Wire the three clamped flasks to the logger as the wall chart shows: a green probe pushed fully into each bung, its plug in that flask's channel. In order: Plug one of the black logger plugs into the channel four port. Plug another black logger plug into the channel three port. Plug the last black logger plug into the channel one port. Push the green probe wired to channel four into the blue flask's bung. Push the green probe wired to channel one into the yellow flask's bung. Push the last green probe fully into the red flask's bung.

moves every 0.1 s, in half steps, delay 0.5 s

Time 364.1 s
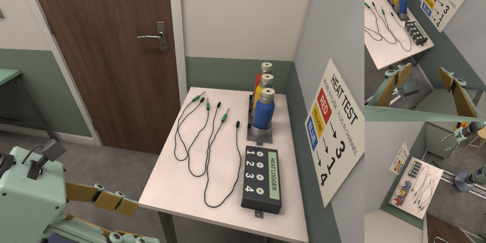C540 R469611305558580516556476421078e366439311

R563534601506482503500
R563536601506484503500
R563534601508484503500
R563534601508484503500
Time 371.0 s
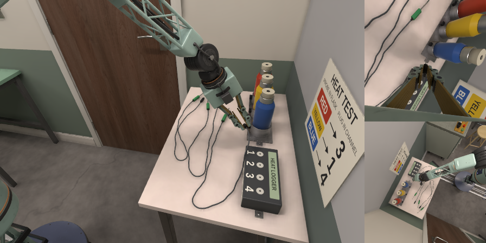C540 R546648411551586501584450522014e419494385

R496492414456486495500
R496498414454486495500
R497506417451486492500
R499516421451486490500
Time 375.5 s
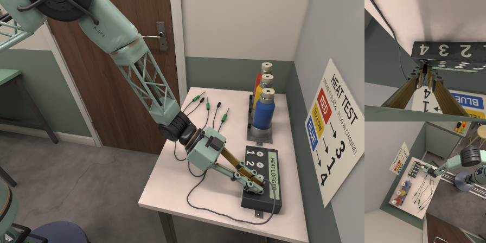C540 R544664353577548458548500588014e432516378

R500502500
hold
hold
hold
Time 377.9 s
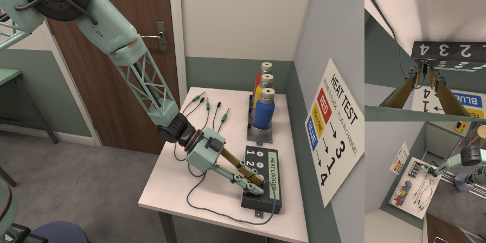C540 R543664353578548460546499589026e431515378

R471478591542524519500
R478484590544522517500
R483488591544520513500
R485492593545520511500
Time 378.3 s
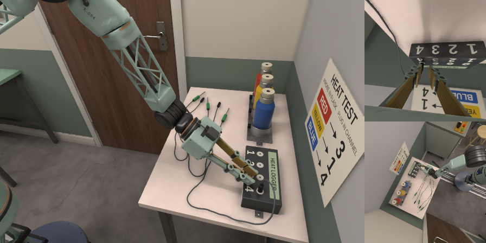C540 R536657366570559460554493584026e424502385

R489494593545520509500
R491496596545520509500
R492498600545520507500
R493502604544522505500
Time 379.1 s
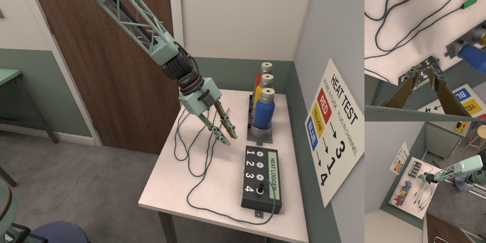C540 R528652407549586487580461546026e414489392

R498516601531524511500
R501516597530524513500
R503518598530524515500
R505522598532524517500
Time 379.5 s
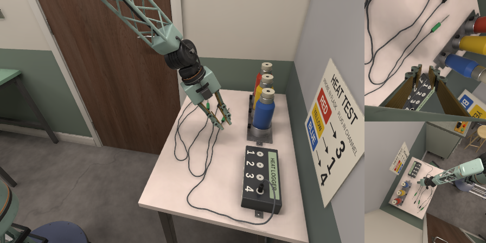C540 R527653427545589501587456521026e414492398

R505526598535524522500
R507532596537522524500
R509536597541518525500
R510536587539514520500
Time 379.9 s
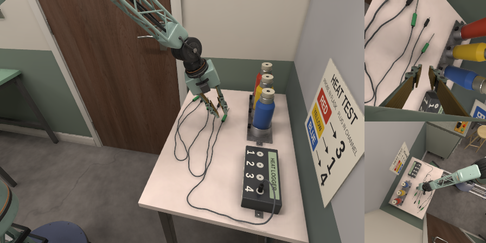C540 R527656451537592512593464491026e415499405

R511534569536510516500
R509526546527506510500
R506518523515502505500
R503508509
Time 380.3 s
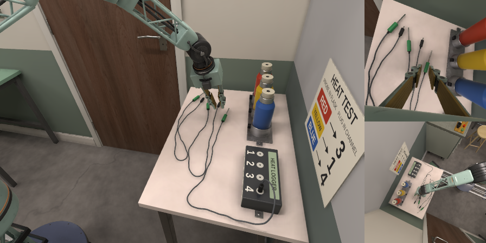C540 R528662472524593528594486468026e421514409

R502504502
hold
hold
R503502507502500500500
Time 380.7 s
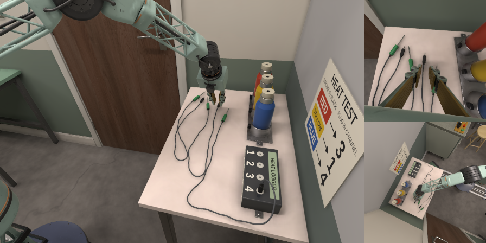C540 R530668483517589542592500461026e426526409

R506508515
R506518525500498498500
R509524532
R511530534502498498500
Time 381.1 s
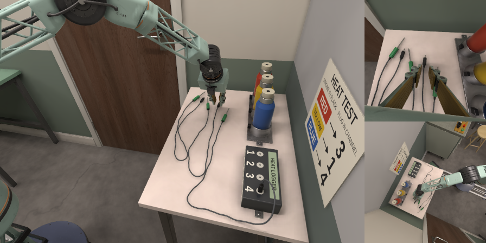C540 R530669484518588543592501461026e426527408

R509536532
R506532523
R502524514
R503514505
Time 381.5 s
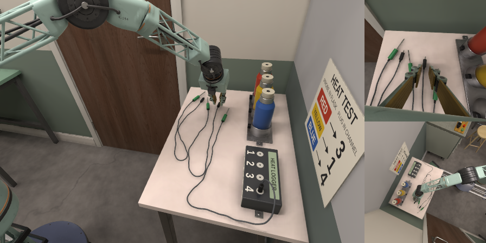C540 R531671488517588544593501462026e427532411

R502508500
R500504500
hold
hold
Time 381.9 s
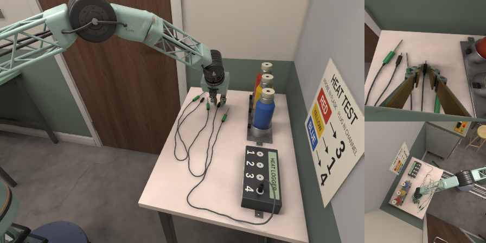C540 R533678494517588544593501463026e428541414

R500502500500500500473
hold
hold
hold
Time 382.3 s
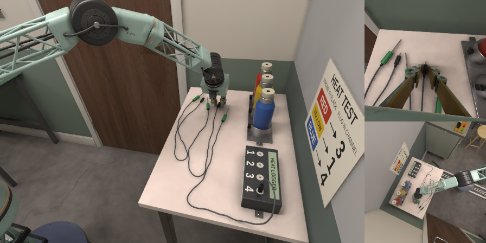C540 R533680494518588545593500463026e428542414

hold
hold
R500496498498498500500
R499486494
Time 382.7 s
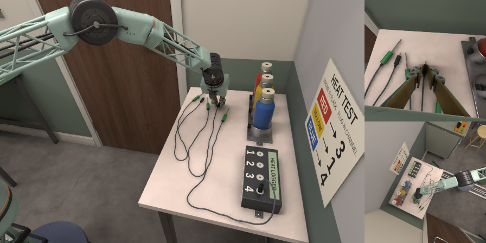C540 R533680494518588545593500463015e428542414

R501468484493498495500
R503448468484494485500
R502436448473490479500
R503432430464486474500
R505436420462482472500
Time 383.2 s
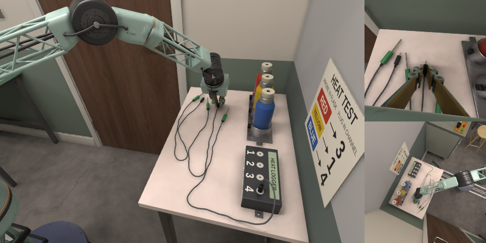C540 R533679494518588545593500464014e428541414

R505444420464482474500
R505454420465482476500
R505460418467480479500
R506462414471480481500
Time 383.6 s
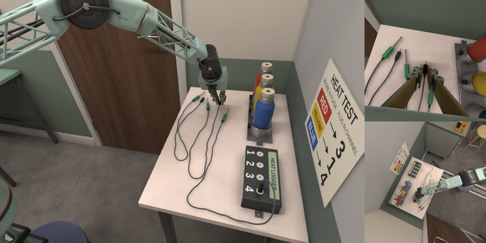C540 R534666482529590533594480472014e422522413

R508466410472478483500
R507470408472478485500
R507470406472478487500
R507472404469478489500
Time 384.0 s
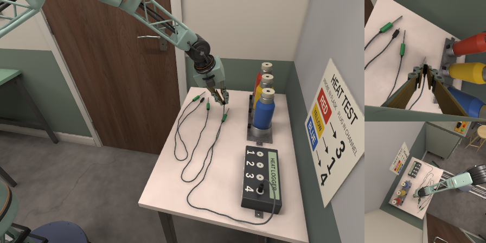C540 R535657467541589519591460491014e416505410

R510476398467478491500
R511480396465478490500
R511480394461478492500
R511482392459480491500
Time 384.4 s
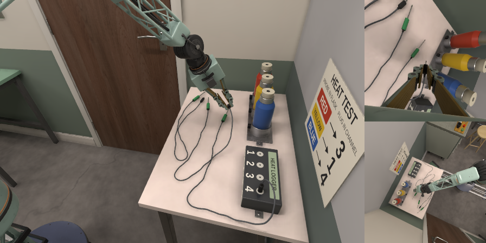C540 R536649447550586511584449515014e414495402

R511488394457482491500
R513492393455482491500
R513498395453482490500
R514504397451484488500
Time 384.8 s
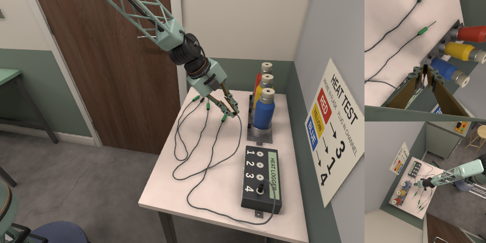C540 R538644422557582499573450546014e413489394

R516510397452484484500
R516518401454482485500
R517528406456480483500
R520542416460480482500
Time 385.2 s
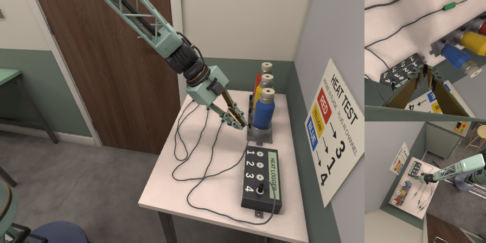C540 R540642402562577486563462568014e414488389

R519550432466480482500
R517548454476484486500
R513544472485490492500
R506532487493494495500
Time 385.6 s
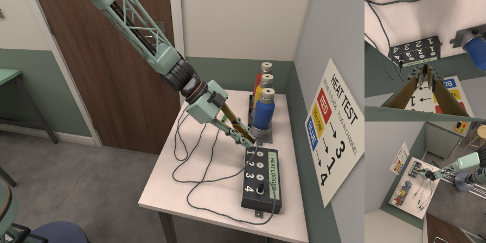C540 R543645380572564472549483586014e420494384

R503518494
R501508496
hold
hold
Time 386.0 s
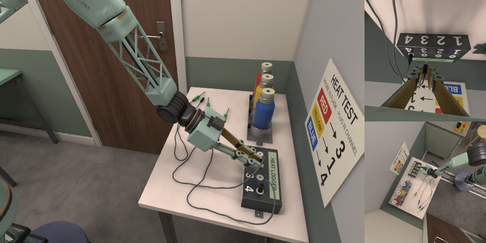C540 R547655366581550471535498594014e428508379

hold
hold
R502502502
R502504502
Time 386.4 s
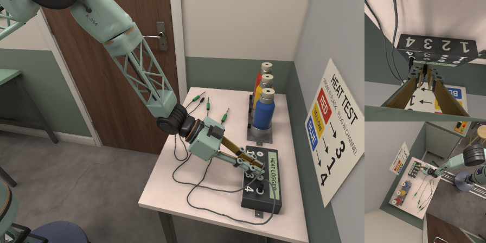C540 R548659365583548471534499594014e430511379

R502504502
R500504500
R500508500
R500512500
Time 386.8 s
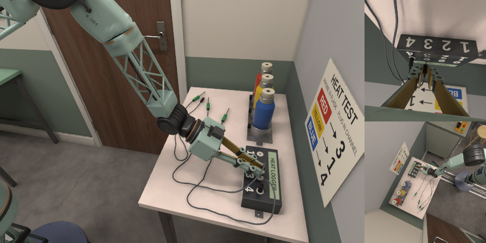C540 R548659365583548471534499594014e430511379

R500512500
R500514500
R500518500502500502500
R502516500502500502500
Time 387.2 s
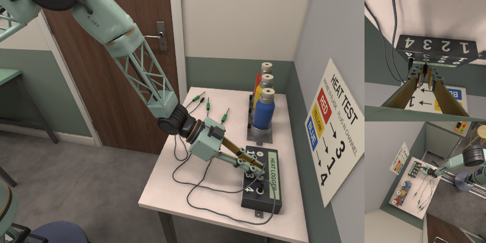C540 R548660365583548471534499594014e430512379

R502512500502500502500
R502516500501500504500
R502518500501500504500
R502520500
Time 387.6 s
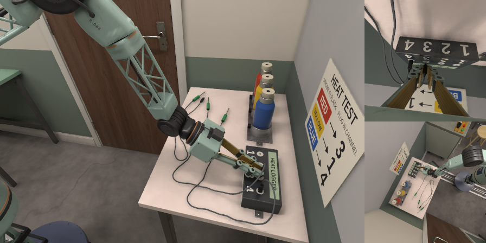C540 R548663365582548471534499594014e431514379

R502524500503498505500
R502524500503498507500
R502528500
R502534500503500509500
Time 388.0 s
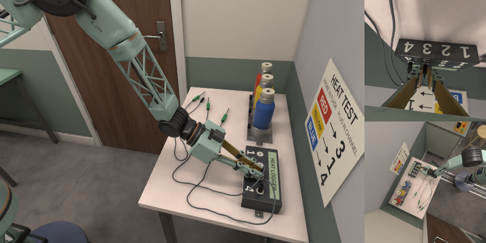C540 R548664365582549471534499594014e431514379

R502538500
R502544500
R504548501
R504504501500500502500
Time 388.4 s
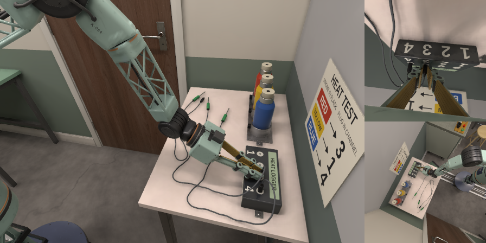C540 R548664365582549471534499594014e431515379

hold
hold
hold
hold
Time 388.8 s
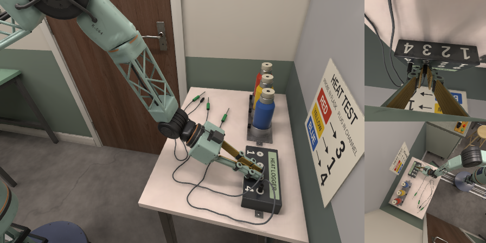C540 R548664365583548470534499594014e432516380

hold
R500500500
hold
hold
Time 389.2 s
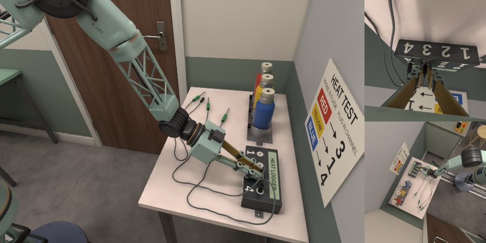C540 R548664365582549471534499594014e431515380

hold
hold
R500500500500498498512
hold
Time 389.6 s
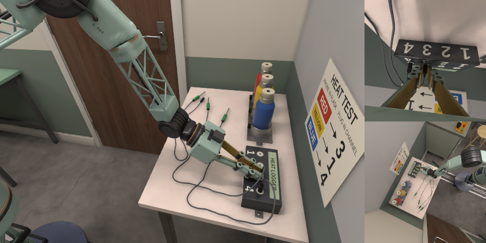C540 R548664365583548471533499594014e431515379

hold
hold
R500500500
hold
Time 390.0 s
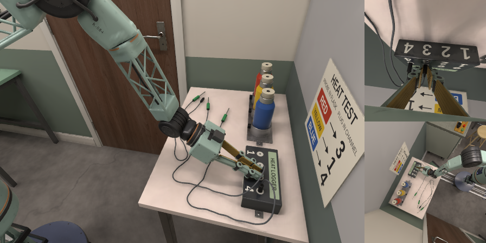C540 R548664365583548471534499594014e431515380

R497500504
R493496507500500502500
R481488517503502505500
R467476531507506507500
R451468551512512512500
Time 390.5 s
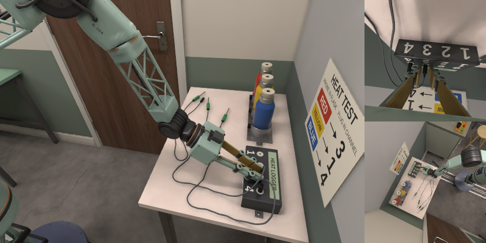C540 R548664365583548471533499594026e431515379

R444464570520520517500
R443470580527526521500
R448478585533526521500
R456484586535526520500
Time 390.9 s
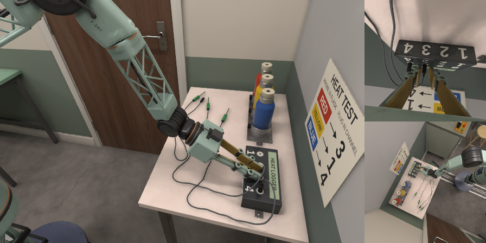C540 R545662368581550471534498594026e428510382

R459486589540526518500
R461490593544526519500
R465492594544526517500
R468496598544524513500
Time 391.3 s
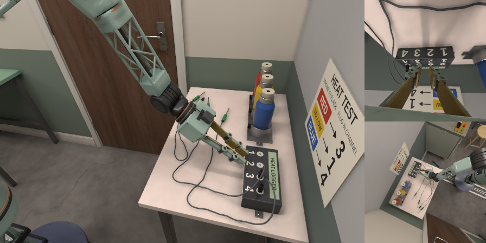C540 R532655385569566470551486585026e418496392

R468500598545524511500
R468498596543524511500
R470502597543524511500
R472508597539526510500
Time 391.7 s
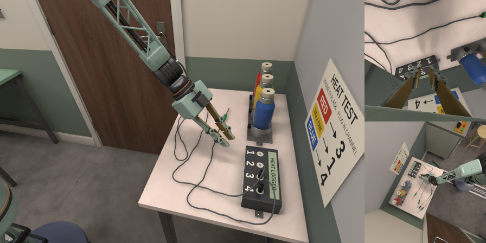C540 R523652405555581479569470566026e412488397

R472508597537526510500
R474510601535526512500
R476510597533526511500
R476514597533526511500
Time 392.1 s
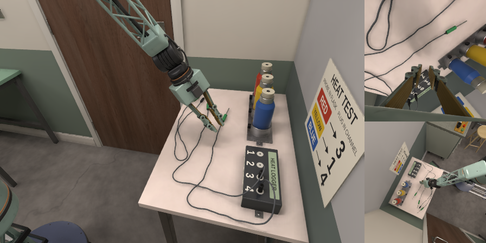C540 R517652424548588493580459543026e408485401

R476514597533528511500
R478516598530528513500
R483520596530526515500
R485524595530526517500
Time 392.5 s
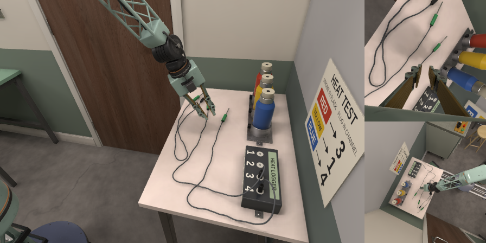C540 R511653445542591506590458514026e407487407

R487524595531526519500
R490528598533526520500
R495534596533526520500
R499536583529520519500
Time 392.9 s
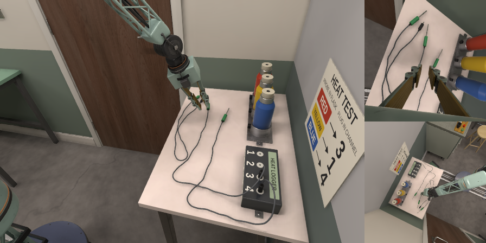C540 R506657468535592518593468482026e406492414

R502532563526514514500
R504524539519508507500
R504514523512504504500
R502508511
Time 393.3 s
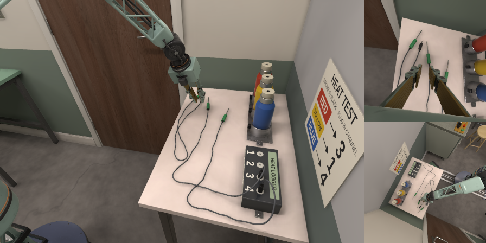C540 R504662486528591529590485460026e409502420

hold
hold
hold
hold
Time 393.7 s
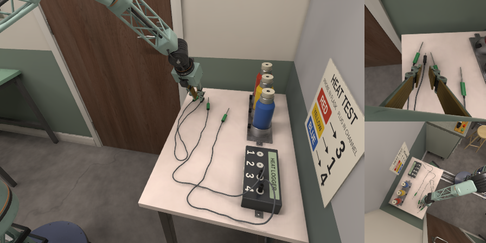C540 R504668498524589539586499450026e412510422

R505504507
R508508513500498498500
R514516525500496498500
R518522529500494500500
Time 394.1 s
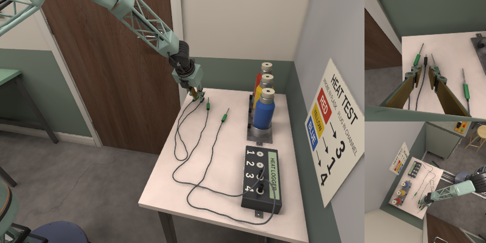C540 R505669499523588540586500450026e413511422

R519532531500494500500
R517536531502496498500
R511532522502498498500
R508526513502498498500
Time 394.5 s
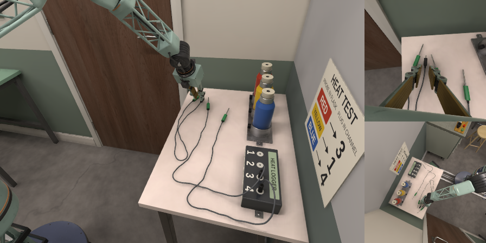C540 R506670501523588541587500451026e413514423

R503514507
R502506502
R500504500
R500504500500500500500
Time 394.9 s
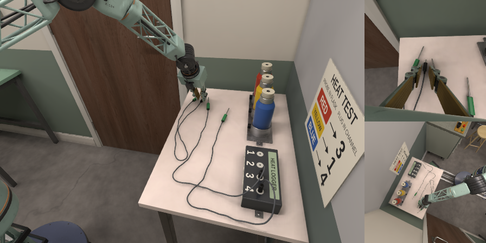C540 R510677507521589541589500454026e416525427

hold
hold
R500504500500500500474
hold
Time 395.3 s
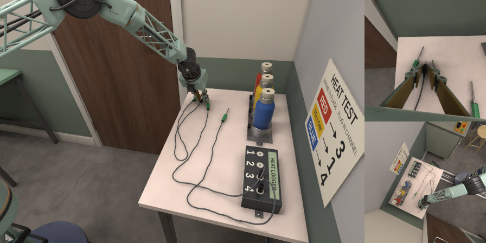C540 R510680508521588542589500455026e417527427

hold
hold
R500500500
R500492498498498500500
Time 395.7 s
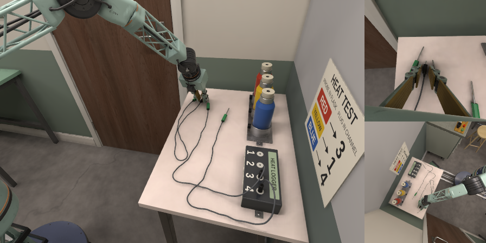C540 R510680508521588542589500455025e417527427

R501480492496498497500
R505460479491494491500
R512442463484486483500
R517432444475480478500
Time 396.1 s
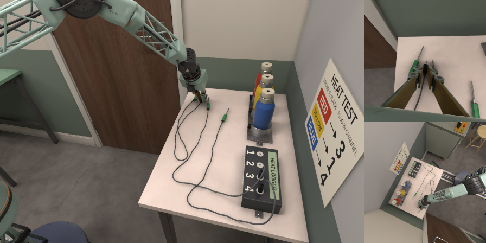C540 R510680508521588542589500455014e417527427

R524430429470476473500
R527436419468474473500
R528446415468474473500
R530454414468474475500
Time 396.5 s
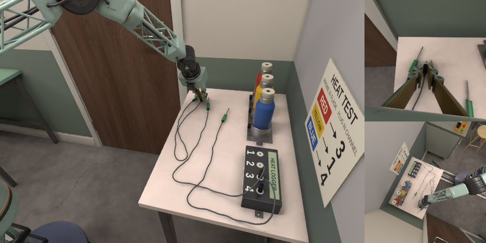C540 R511674505525589539591493459014e414519425

R530458412469474477500
R533460410469474481500
R533468408468474483500
R533470406466474482500
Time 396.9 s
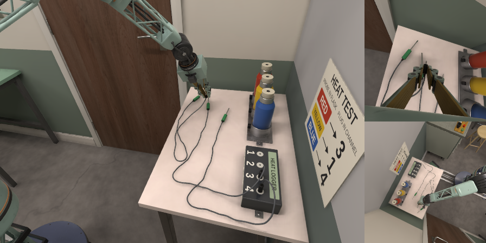C540 R517658487538589527592465484014e410504420

R536470404466474484500
R536474402464474486500
R538478401460476485500
R538482401458478485500
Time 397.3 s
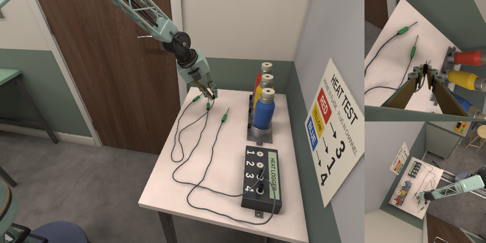C540 R523650470546587518587452508014e409495413

R540484401456478485500
R540488399454480485500
R540494401452480484500
R540502401450482482500
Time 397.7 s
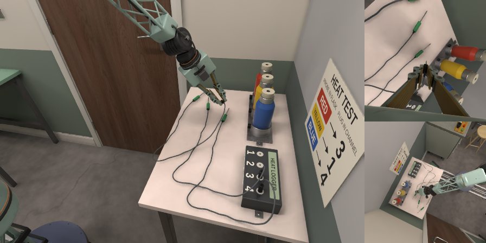C540 R530645449553584508576448539014e409490406

R540508401450482482500
R541514407451480480500
R541526411453480478500
R541538420457480479500
